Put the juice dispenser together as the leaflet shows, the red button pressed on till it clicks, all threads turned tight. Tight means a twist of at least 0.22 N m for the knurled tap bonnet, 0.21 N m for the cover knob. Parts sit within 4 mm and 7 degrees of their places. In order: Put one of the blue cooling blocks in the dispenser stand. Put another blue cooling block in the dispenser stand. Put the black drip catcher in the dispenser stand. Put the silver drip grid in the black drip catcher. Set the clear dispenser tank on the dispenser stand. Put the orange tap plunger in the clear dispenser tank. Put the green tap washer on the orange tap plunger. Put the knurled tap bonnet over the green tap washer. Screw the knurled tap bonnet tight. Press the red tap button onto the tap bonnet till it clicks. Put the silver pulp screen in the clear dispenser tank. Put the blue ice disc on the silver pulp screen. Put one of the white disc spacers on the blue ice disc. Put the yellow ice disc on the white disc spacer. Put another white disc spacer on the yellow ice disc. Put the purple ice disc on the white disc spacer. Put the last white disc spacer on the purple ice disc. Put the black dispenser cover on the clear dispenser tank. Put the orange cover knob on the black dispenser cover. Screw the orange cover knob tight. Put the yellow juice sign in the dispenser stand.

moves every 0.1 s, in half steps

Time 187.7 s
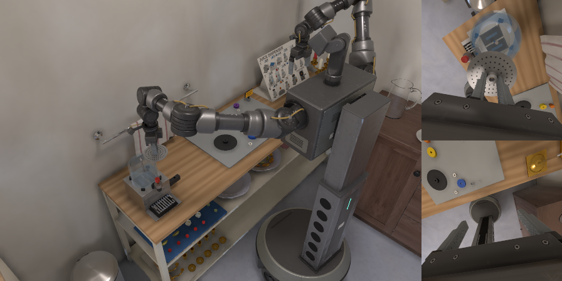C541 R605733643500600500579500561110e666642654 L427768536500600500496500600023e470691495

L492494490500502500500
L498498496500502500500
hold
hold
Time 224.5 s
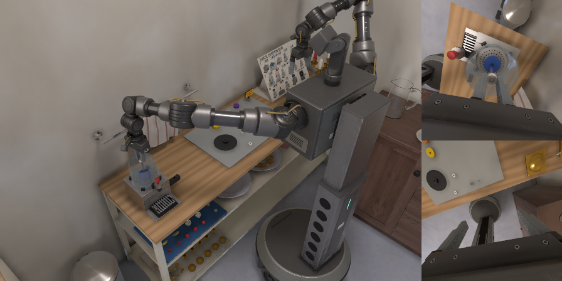C541 R606733643500600500580500560110e667642654 L410780534501600500421501562021e466699513

L500546500
L501546498
L500546500
L500544500
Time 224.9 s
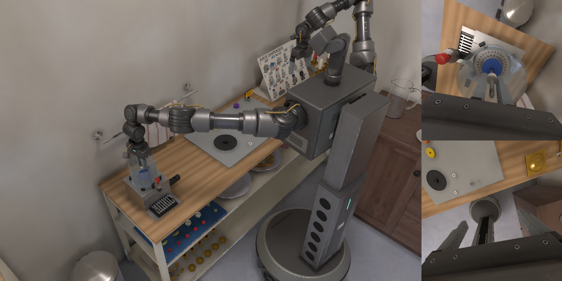C541 R606733643500600500580500560110e667642654 L410790534501600500421501562021e465705512

L502540501
L500528500
L500518500
L500508500
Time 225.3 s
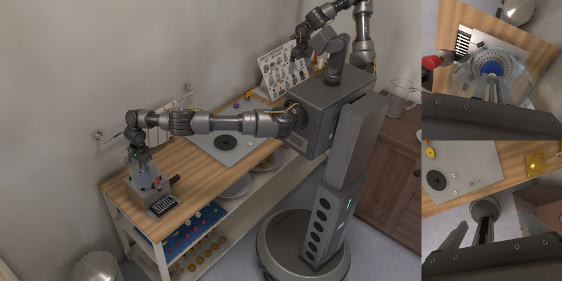C541 R606733643500600500580500560110e667642654 L410795534500600500421500562021e465708512

hold
hold
L500498500500500500510
hold
hold
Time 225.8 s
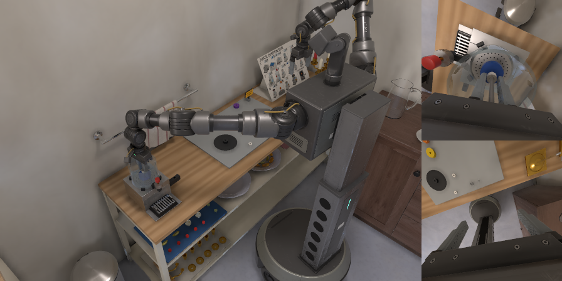C541 R606733643500600500580500560110e667642654 L410795534500600500421500562031e465709513

hold
L503496499
L503476499
L500452500
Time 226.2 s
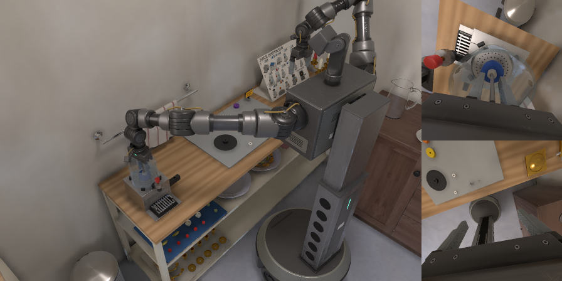C541 R606733643500600500580500560110e667642654 L410793534500600500421500562031e465707512

L500424500
L503406502
L509404511500504500500
L522420522500508500533
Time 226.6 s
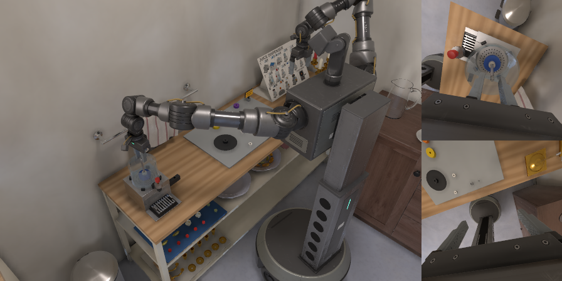C541 R606733643500600500580500560110e667642654 L411775535500600500422500563031e466698512

L543474541500514500500e506472477
L559524556500518500500e502494472
L569550563498522499500
L569554566500522500500
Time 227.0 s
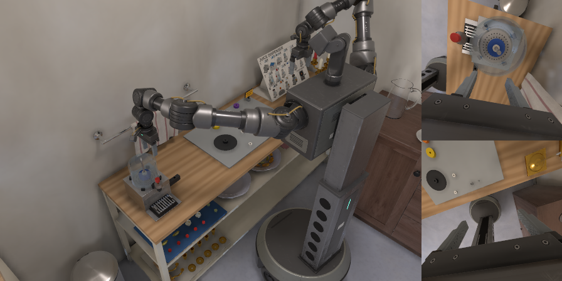C541 R606733643500600500580500560110e667642654 L420775544500600500429500570062e467695507

L569554566501522498500
L569552566501522498500
L569552566501522498500
L567552565501522498500
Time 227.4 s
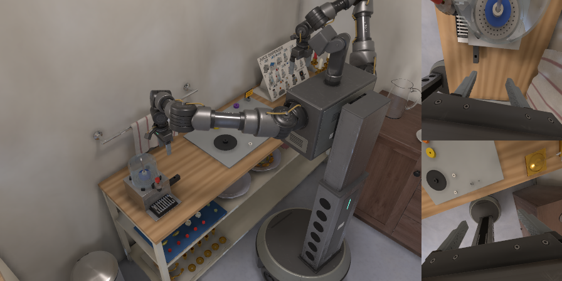C541 R606733643500600500580500560110e667642654 L436787559500600500443500582064e466700510

L562550561500520500500
L557548555502518501500e499512538
L543548541501514498500e499516531
L527546525501508498500e499520523
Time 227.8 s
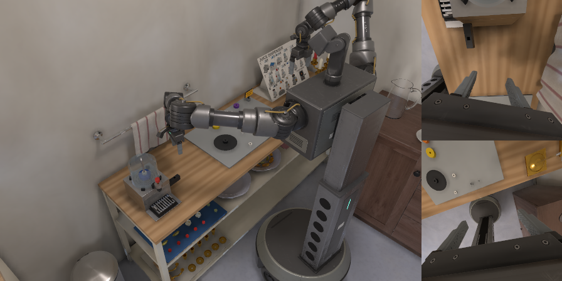C541 R606733643500600500580500560110e667642654 L448798571500600500454500589064e465704518

L512538511
L505526503500502500500
L500512500
L500504500
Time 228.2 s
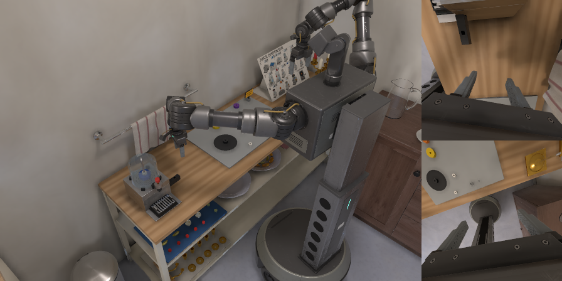C541 R606733643500600500580500560110e667642654 L449804572500600500456500590064e465707520

hold
hold
B500500499
B500500489
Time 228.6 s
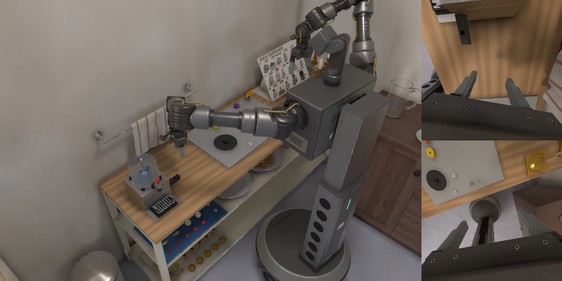C541 R606733643500600500580500560110e667642654 L450804573500600500456500590064e465707521

B500500472
R503500502 L502498504 B500500454
B500500445
B500500445
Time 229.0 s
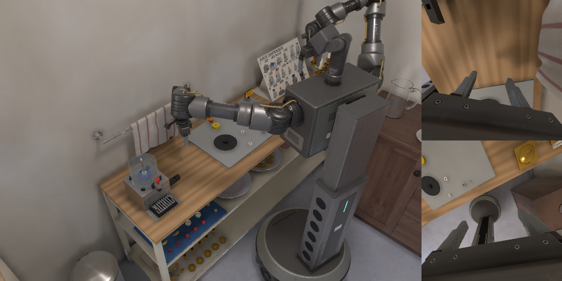C541 R621733645500600500587500549110e680642647 L456804596500600500469500595064e464707539

R503500499 B500500455
B500500473
L496502495
R494498498 L496502495
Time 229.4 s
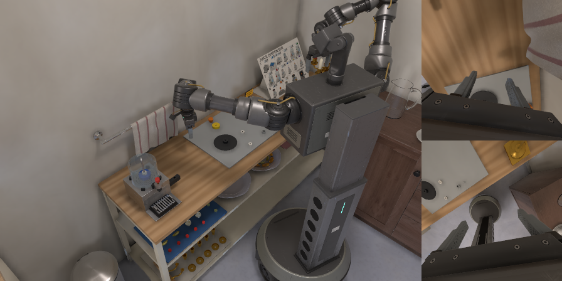C541 R629733644500600500591500542110e690642642 L460804607500600499475501597064e465707554

R496500499
hold
L502498501
hold
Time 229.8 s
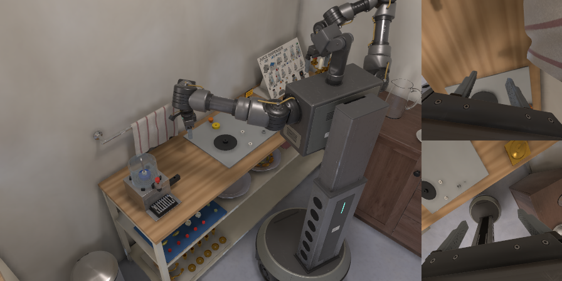C541 R628733644500600500590500543110e689642642 L460804607500600500475500597064e465707553

hold
hold
hold
hold
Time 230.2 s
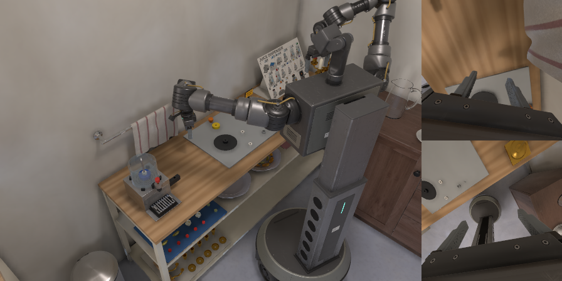C541 R628733644500600500590500543110e689642642 L460804607500600500475500597064e465707553

L514506519500504500500
L528516538500508500500
L540526558500514500500
L550530572500518500500
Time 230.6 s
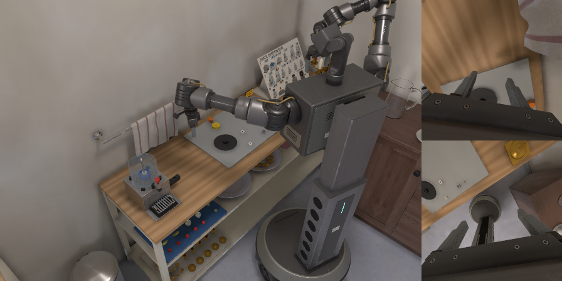C541 R628733644500600500590500543110e689642642 L465807614500600500481500598064e467709560

L556532581500518500500
L558534582500518500500
L556534581502520501500
L557534580502520501500e552520583
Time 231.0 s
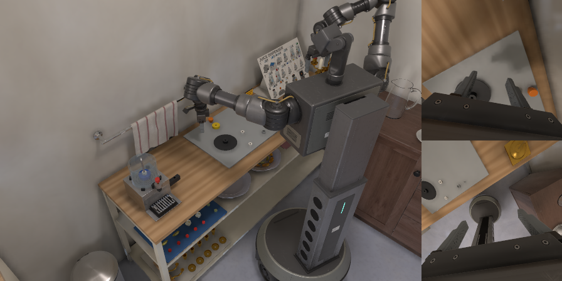C541 R628733644500600500590500543110e689642642 L478815633500600500497500600064e476714578

L557534580500518500500
L556534581500518500500
L554534577500518500500
L549530571502516501500
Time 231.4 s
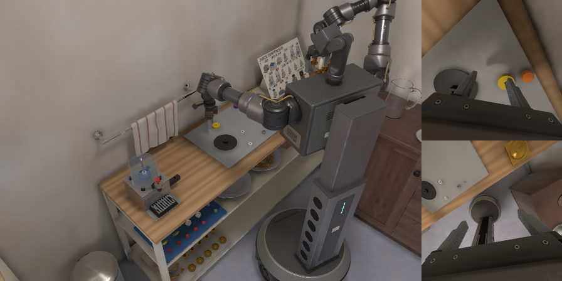C541 R628733644500600500590500543110e689642642 L489822648500600499508501600064e490720595

L539522557502514501500
L532518546502512501500
L522512532503508499500
L515510520501504498500
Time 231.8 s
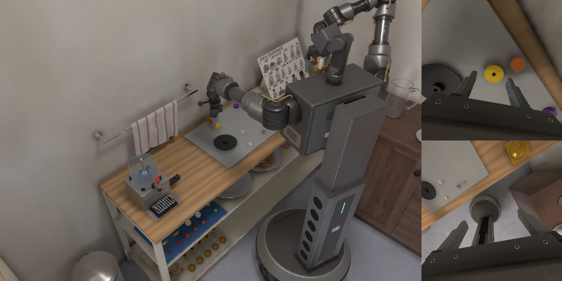C541 R628733644500600500590500543110e689642642 L496826658500600500517500599064e502725604

L505504511500502500500
hold
hold
hold
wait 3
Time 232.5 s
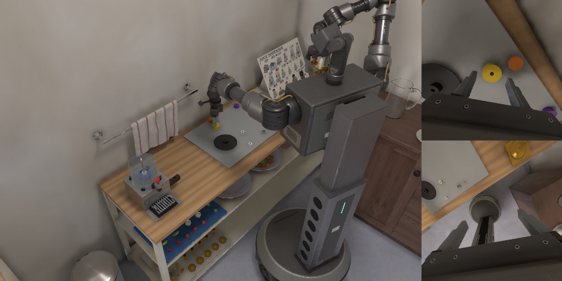C541 R628733644500600500590500543110e689642642 L497826659500600500518500598064e504726605

L500514500
L500526500
L501530498
L500524500
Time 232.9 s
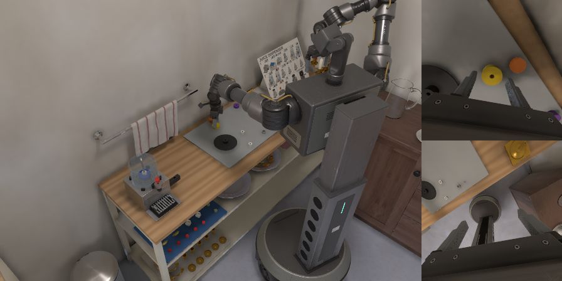C541 R628733644500600500590500543110e689642642 L497830659500600500518500598064e505730606

L500520500
L500514500
hold
L500502500
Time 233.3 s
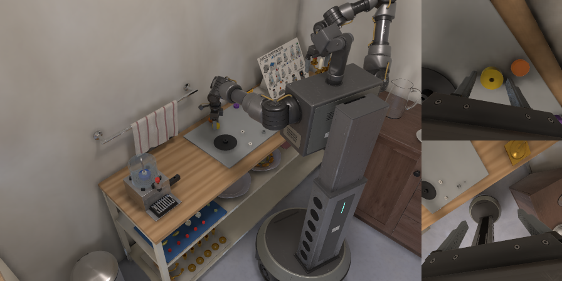C541 R628733644500600500590500543110e689642642 L497834659500600500518500598064e507733606

L500500500500500500495
hold
L500500500500500500495
L501500498500500500495
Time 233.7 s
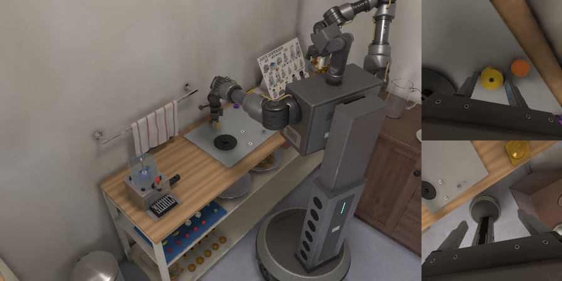C541 R628733644500600500590500543110e689642642 L497834659500600500518500598058e507733606

hold
L498500499500500500495
hold
L500500500500500500495
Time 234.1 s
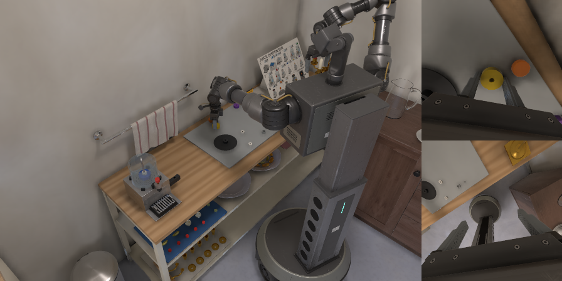C541 R628733644500600500590500543110e689642642 L497834659500600500518500598049e507733606

hold
hold
hold
L500498500500500500495
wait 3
L502476497
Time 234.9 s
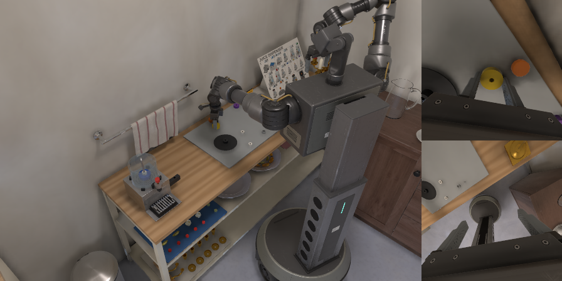C541 R628733644500600500590500543110e689642642 L497834659500600500518500598047e507733606

L509454489
L528454461
L540466430
L513462417
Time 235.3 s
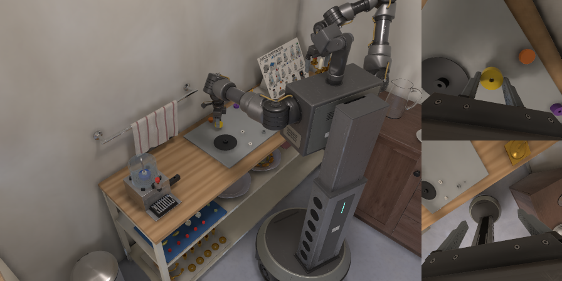C541 R628733644500600500590500543110e689643642 L502826652500600500518500598047e496724600

L471454418
L439450425
L428448432
L424446437
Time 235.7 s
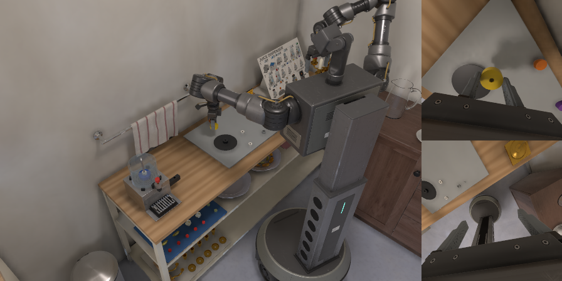C541 R628733644500600500590500543110e689643642 L492815636500600500518500598047e480715584

L424448437
L424446437
L424446437
L424448437
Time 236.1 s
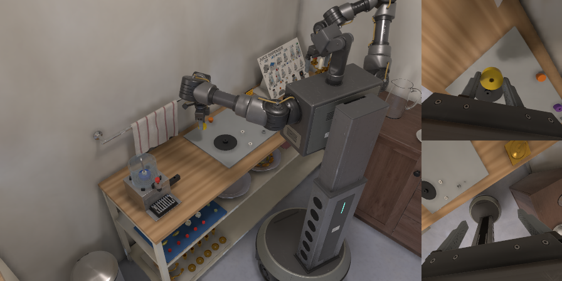C541 R628733644500600500590500543110e689643642 L476804623500600500518500598047e471707568

L424448437
L423446436
L426448438
L426448438
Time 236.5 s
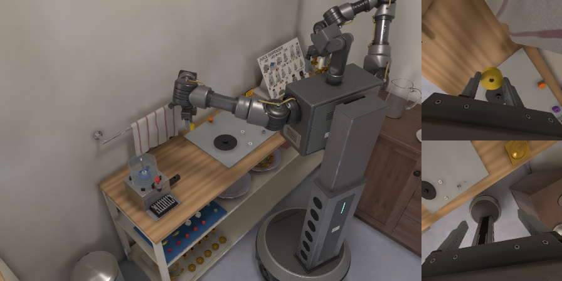C541 R628733644500600500590500543110e689643642 L459793609500600500518500598047e466702553

L424446437
L423446436e493476449
L424448437e497474455
L425446440e498478463
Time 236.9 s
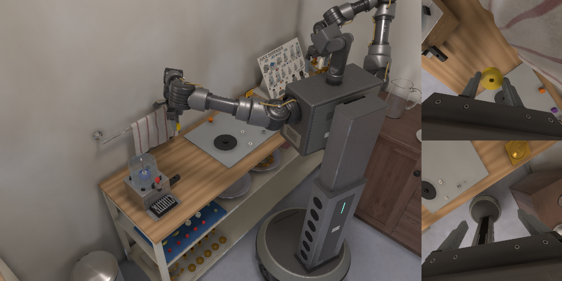C541 R628733644500600500590500543110e689642642 L443781596501600500518500598047e464697541

L426448441e500480471
L426450441
L431452444
L445460453
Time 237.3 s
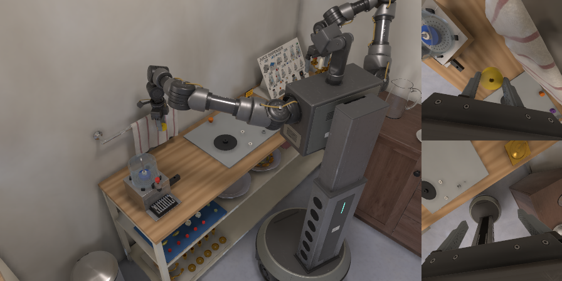C541 R628733644500600500590500543110e689642642 L428771584501600500518500598047e464693536

L455468463
L469478474
L480484484
L490492493
